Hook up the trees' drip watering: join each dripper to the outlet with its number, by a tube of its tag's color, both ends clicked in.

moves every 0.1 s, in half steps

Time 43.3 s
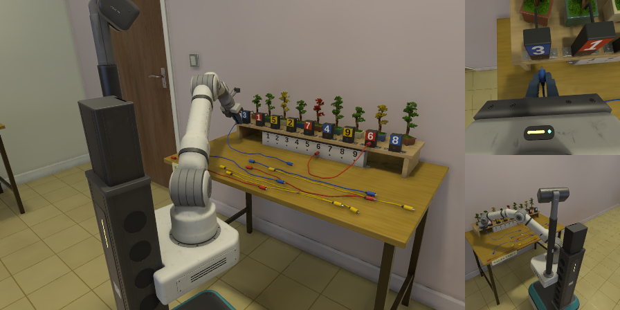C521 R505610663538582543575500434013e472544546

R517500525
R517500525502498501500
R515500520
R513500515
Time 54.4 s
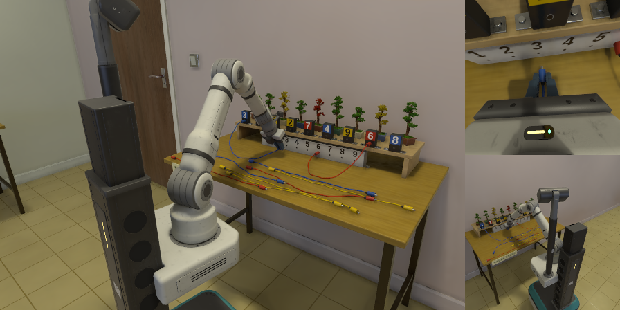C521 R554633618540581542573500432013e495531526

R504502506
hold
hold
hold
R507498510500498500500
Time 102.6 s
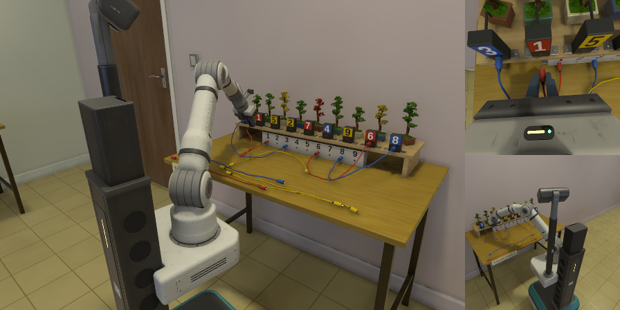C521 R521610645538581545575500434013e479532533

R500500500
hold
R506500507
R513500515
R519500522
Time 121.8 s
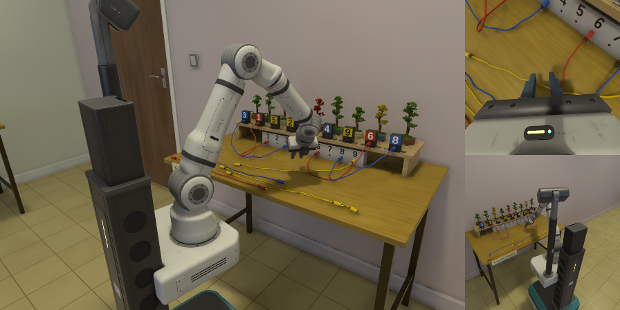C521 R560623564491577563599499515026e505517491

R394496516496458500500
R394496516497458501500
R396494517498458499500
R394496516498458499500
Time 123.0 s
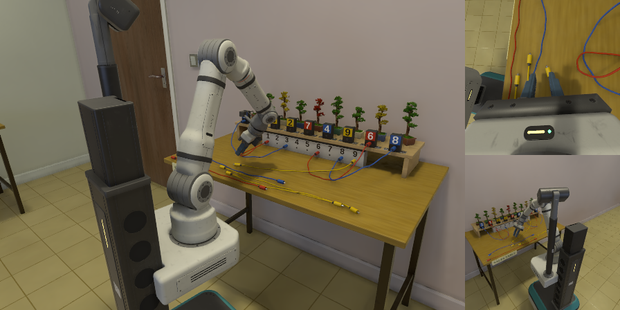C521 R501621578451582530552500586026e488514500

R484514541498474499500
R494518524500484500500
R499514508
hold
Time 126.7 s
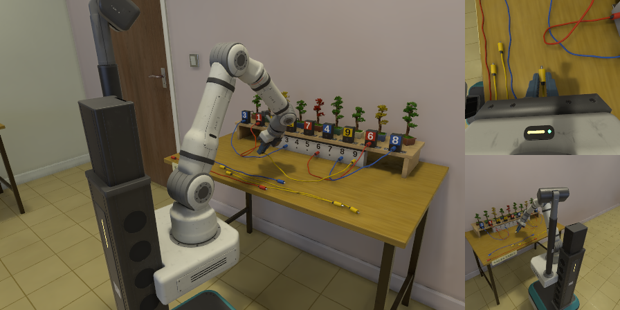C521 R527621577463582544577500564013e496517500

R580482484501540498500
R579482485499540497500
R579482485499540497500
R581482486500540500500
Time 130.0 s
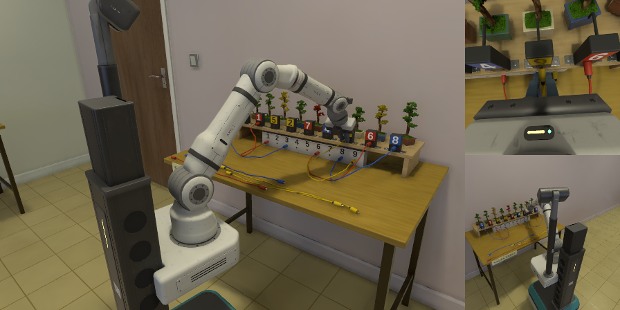C521 R615610572538582543575500434013e519529501

R512498512
R515500516503500497500
R516500518
R517500521
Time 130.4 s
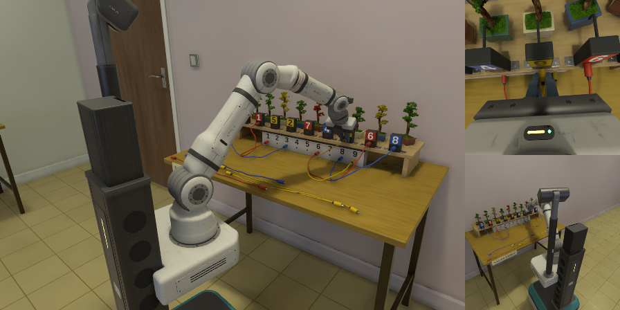C521 R616610573537583543575500434013e520530502

R521500522505500494500
R521500522
hold
R516500518
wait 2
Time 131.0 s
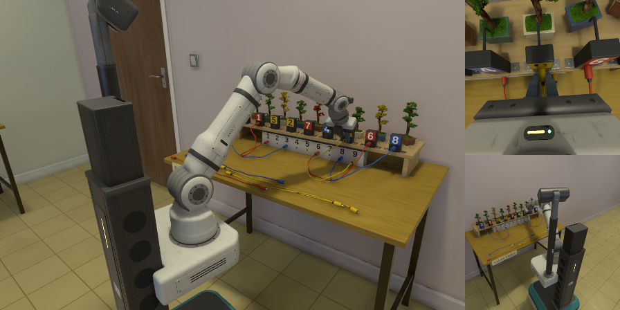C521 R616610574538582543575500434013e520531502

R510500511503502497500
R506500507
R502500501503500497500
R499500497
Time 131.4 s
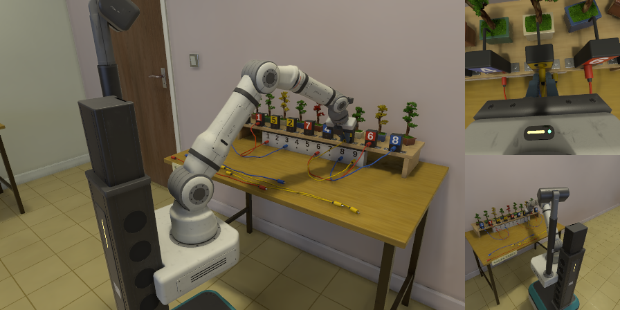C521 R616610574538582544575500434013e520530502

R497500497
R497500497500500500500
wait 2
R497500497497500501513
hold
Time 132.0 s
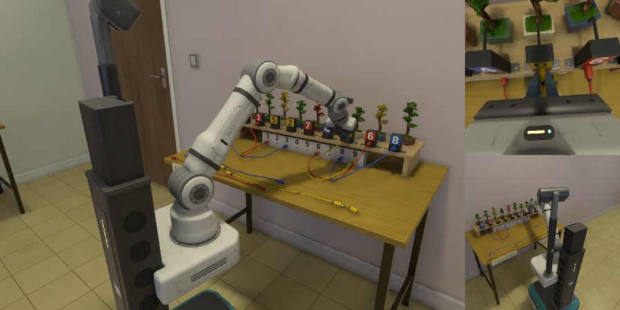C521 R616610574539581544575500434013e520530501

hold
R498498499500500500500
R498498499
R496488494500502500500
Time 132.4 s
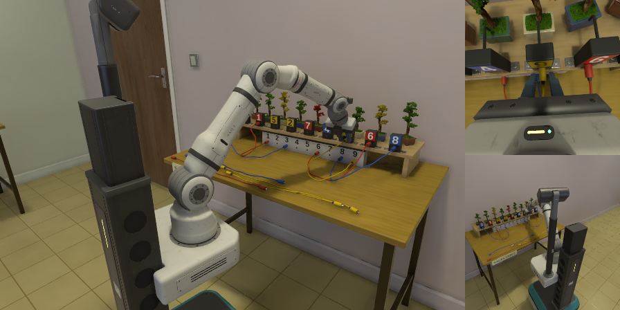C521 R616610573538582543575500434026e519530501

R489474486500504500500
R478452477500510500500
R465440471500516500500
R449446468500526500500
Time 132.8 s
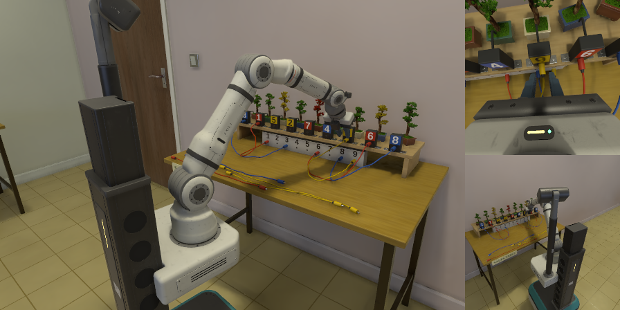C521 R612602569541581541571500429026e513524498

R434466466500536500500
R424484464500542500500
R421492462500542500500
R419496461499542502500
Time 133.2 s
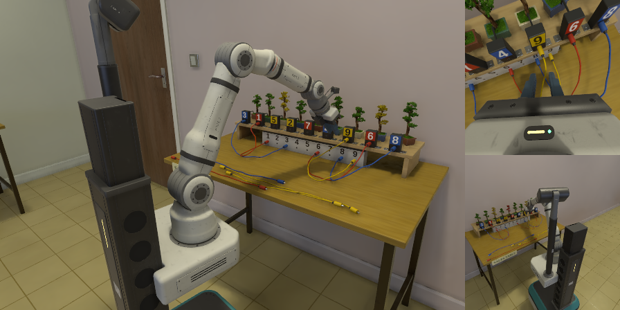C521 R598597562550581529550500413026e499515493

R419498461499544502500
R417500460498544499500
R417500460498544499500
R419500461500542500500
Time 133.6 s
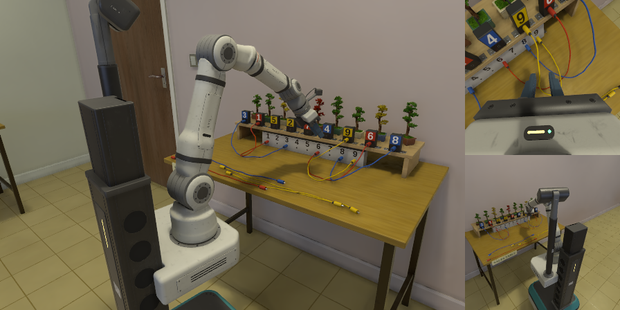C521 R581597554557581513523500403026e486510488

R420500459500542500500
R421504462500544500500
R422508465499544502500
R425518466501542503500
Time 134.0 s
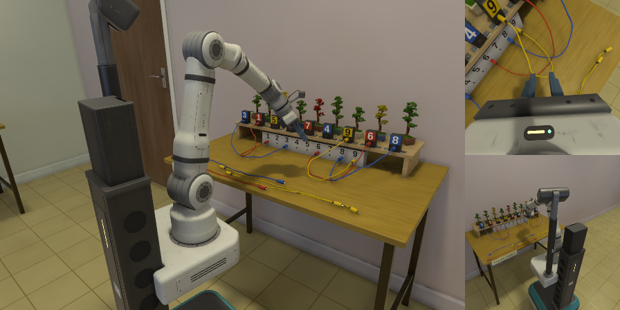C521 R565598547558581496493500400026e478508485

R430526466502542501500
R435538468500542500500
R441548471499544502500
R445562475499544502500
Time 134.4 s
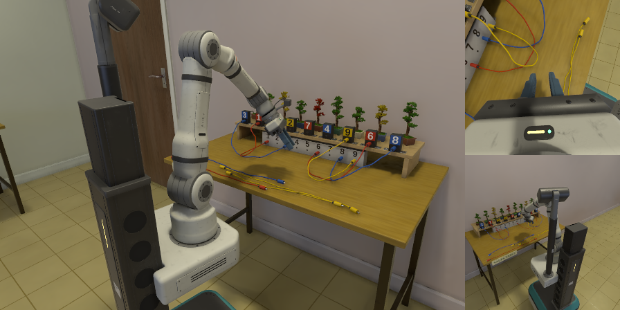C521 R552605540554582480465500406026e476508486

R451570478500542500500
R458572481500538500500
R464566482500534500500
R475552487500526500500
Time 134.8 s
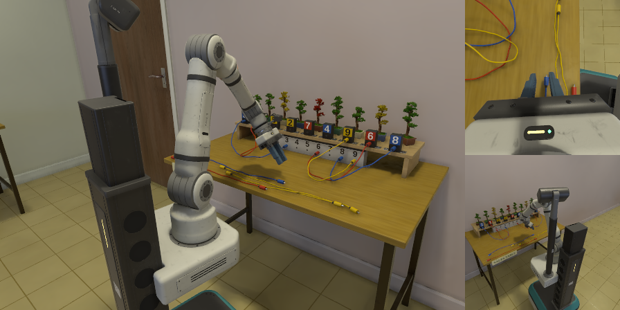C521 R543619536547582466441500419026e480510495

R487538494500518500500
R496518498
hold
hold
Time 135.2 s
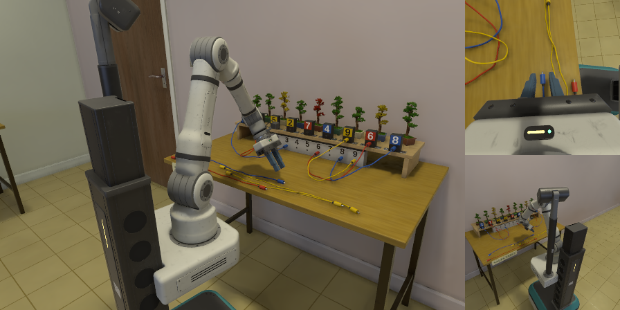C521 R541624535544582462435500424026e482512498

hold
R500500500
R500504500
R499512502500502500500
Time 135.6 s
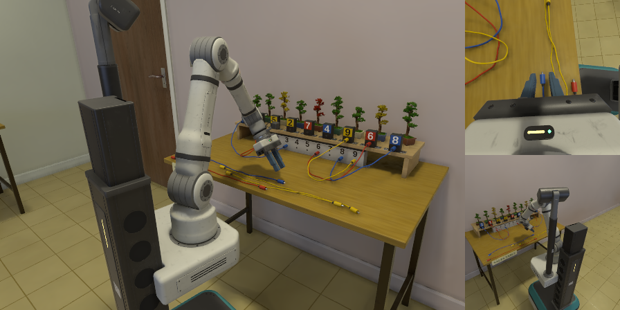C521 R541624535544582463435500424026e482512498

R501526503
R501540503501502503500
R501548503501502503500
R501546503500502500500
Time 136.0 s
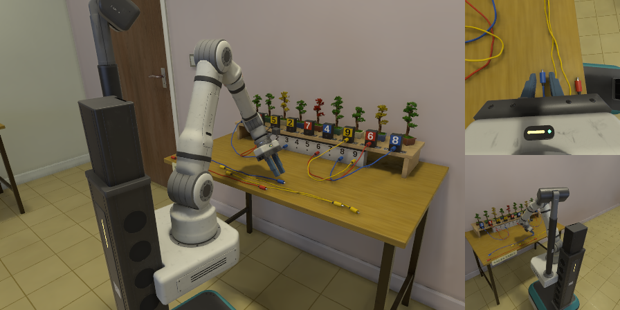C521 R541631535542582462434500425026e485514503

R500540500
R498530499
R498518499
R500506500
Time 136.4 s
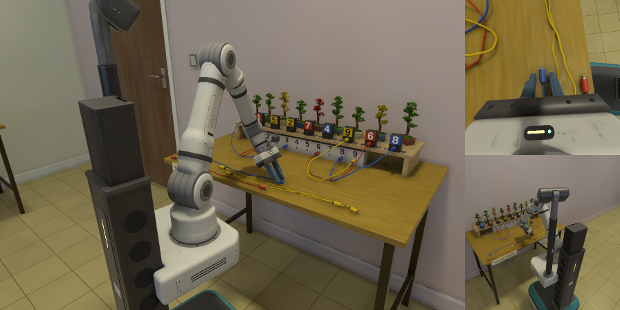C521 R541638536543582462433500426026e487517507

hold
R500498500500500500474
R500500500
hold
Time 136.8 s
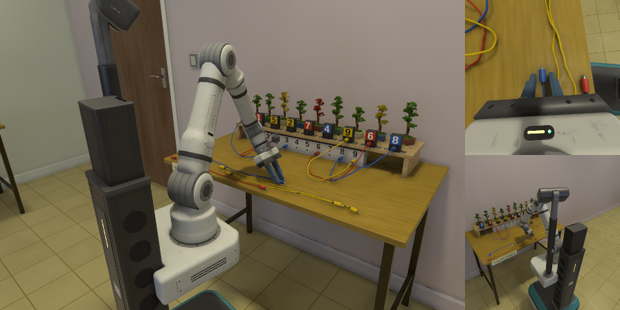C521 R541638536543582462433500426021e487517508

hold
hold
hold
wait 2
R500486500500498500500
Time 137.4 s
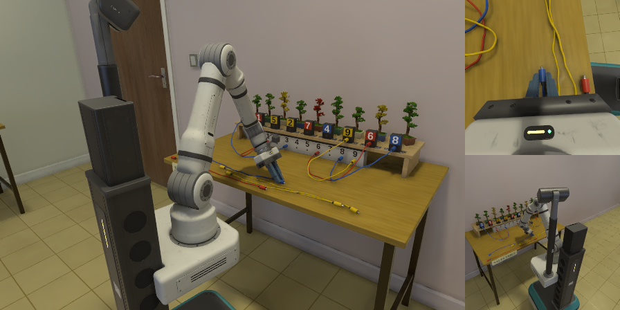C521 R541638536543582462433500426013e487517508

R501470503500496500500
R503452512500486500500
R507446527500476500500
R514458546500468500500
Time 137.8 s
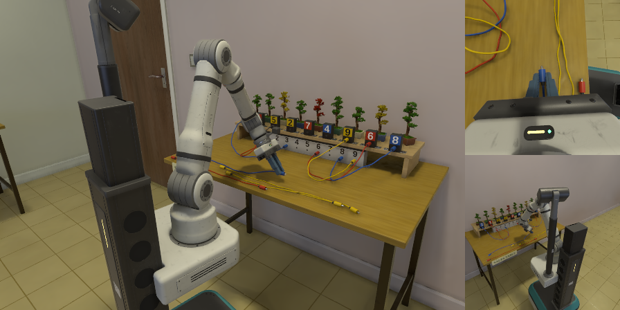C521 R542629539547582467442500418013e484514503

R519480559500462500500
R522496567500460500500
R520500566500458500500
R520500566500458500500
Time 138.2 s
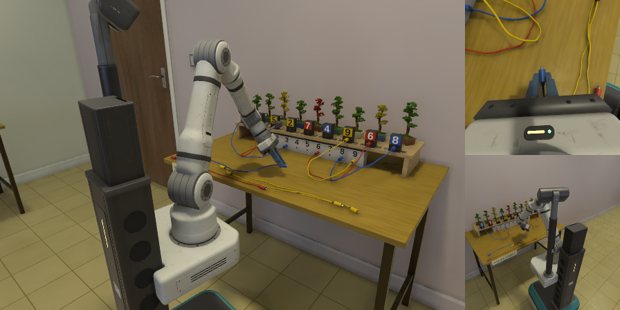C521 R546627552554582481467499405013e483514504

R520502566500458500500
R521500569500458500500
R520500566500458500500
R520500566502458501500
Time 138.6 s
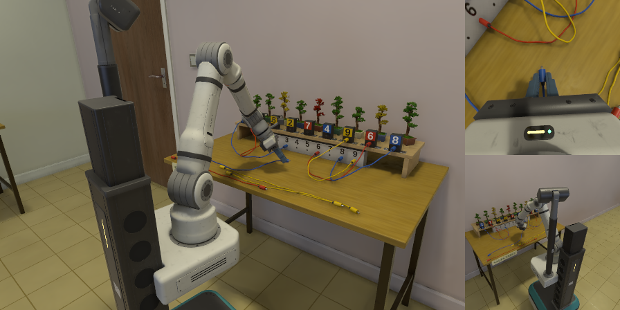C521 R551628566557582497496499400013e485516507

R520500566502458501500
R521500569502458501500
R522500567501458498500
R522500567501460498500
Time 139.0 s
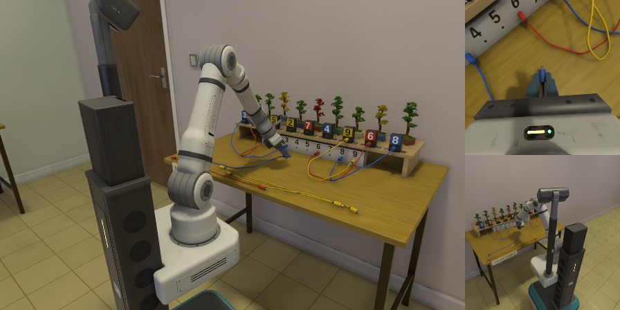C521 R555628579556582514525500403013e487518510

R520500566500460500500
R520502568500458500500
R521504569502458501500
R524510568502458501500
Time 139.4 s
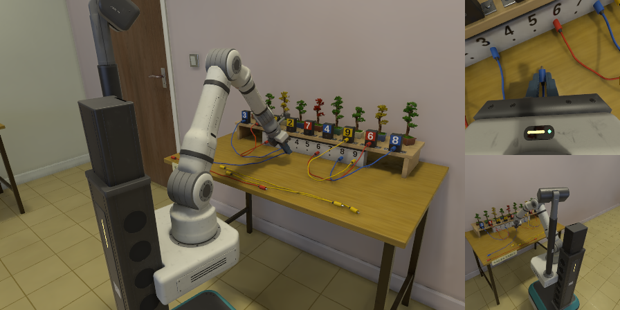C521 R559628593550582529551500414013e492521513

R526512569500458500500
R522516567500460500500
R520518562500464500500
R519518546500474500500
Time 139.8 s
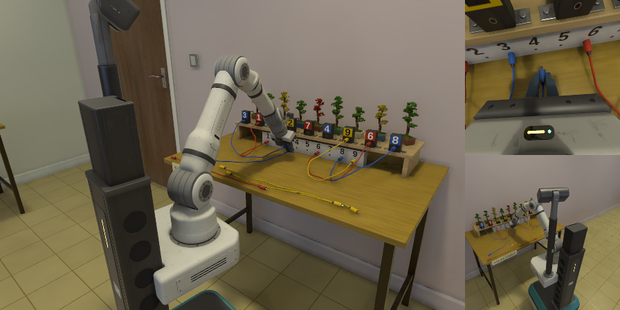C521 R564632606540582541571500430013e498527519

R513514530501482498500
R506506516
hold
R500498500
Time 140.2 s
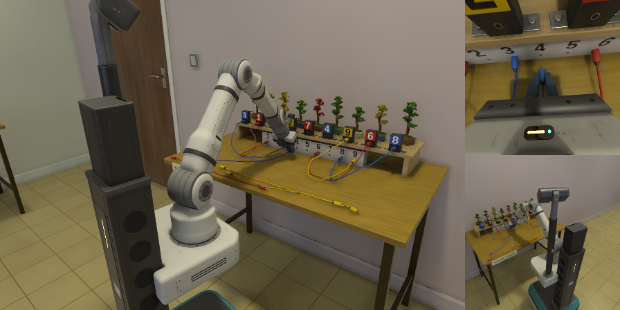C521 R565633609539581543575499434013e500530521

hold
hold
hold
R507500508502498501500
R514498517
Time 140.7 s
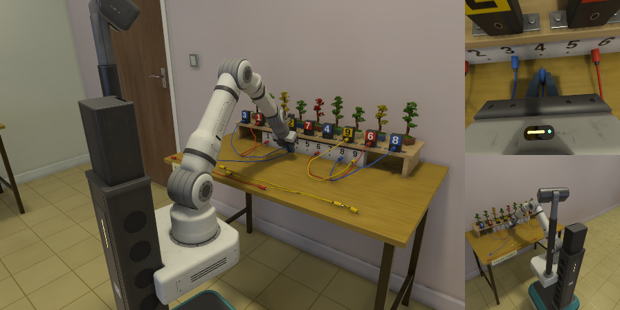C521 R565633609539581544575500434013e501530521

R521498522
R521498522
R518500519
R515500516
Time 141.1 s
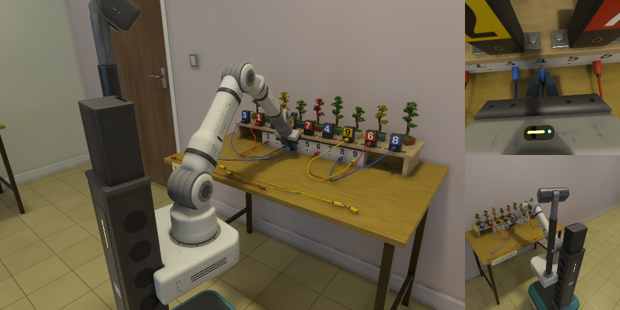C521 R569633614538581544575500434013e503533524

R510500511
R513498515503500497500
R516500518
R518500519
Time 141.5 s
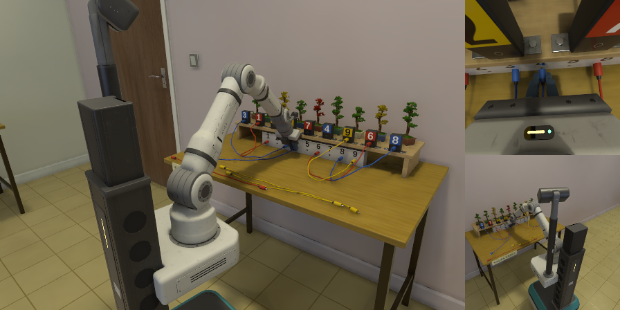C521 R570633614538582543575500434013e504534525

R519500522
R520500524
R519500522
hold
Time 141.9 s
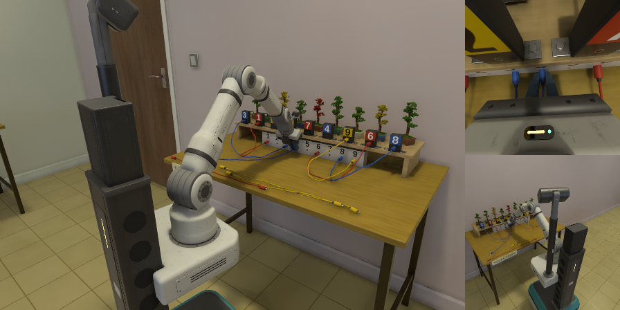C521 R570633615537582543575500434013e504535526

R516500518507498494500
hold
hold
hold
R510500511504498495500
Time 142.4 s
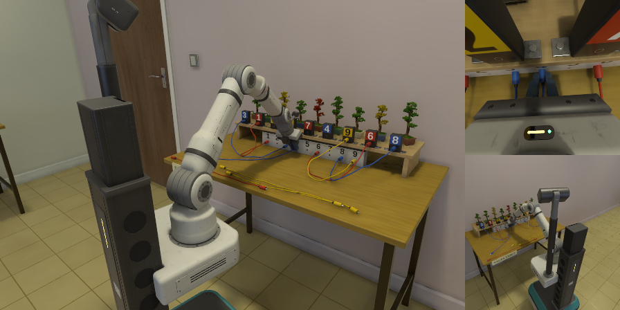C521 R570633615538582543575500434013e504535525

R504500506503498497500
R502500501
R497500497
hold
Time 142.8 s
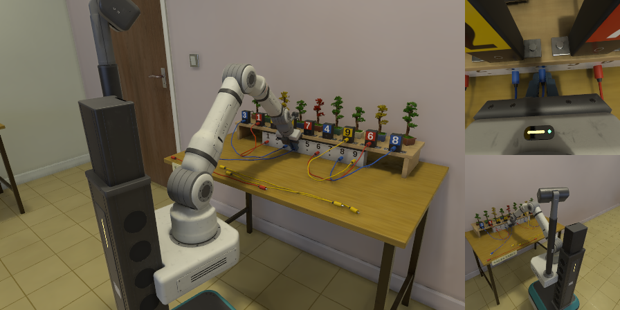C521 R570633615538581545576500435013e504534525

R497500497500500500500
hold
hold
R497500497499500502513
hold
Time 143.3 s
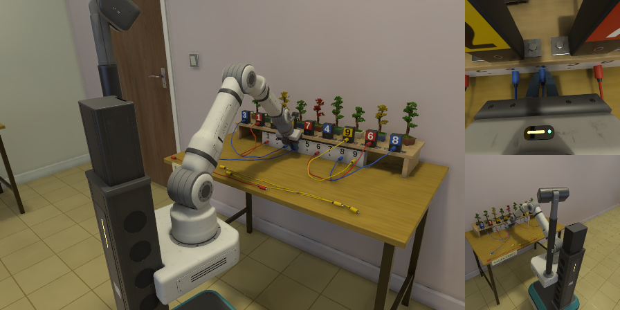C521 R570633615538581545576501435013e504534525

hold
R496500498498500499500
hold
hold
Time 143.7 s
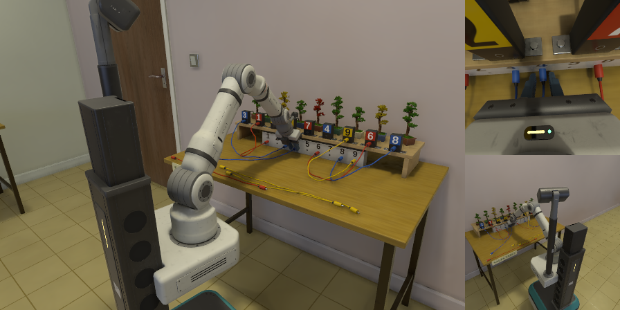C521 R570633615538581544576500435026e504534525

R499498497
R494488493
R489474486500498500500
R478454477500492500500
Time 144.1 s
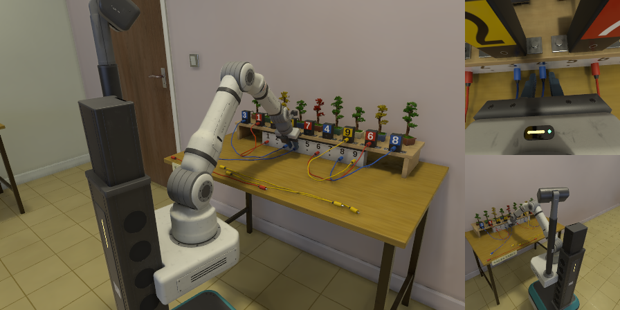C521 R568630613538581544576500435026e503532523

R468438470500484500500
R457428465500474500500
R448430463499464502500
R439444461499460502500
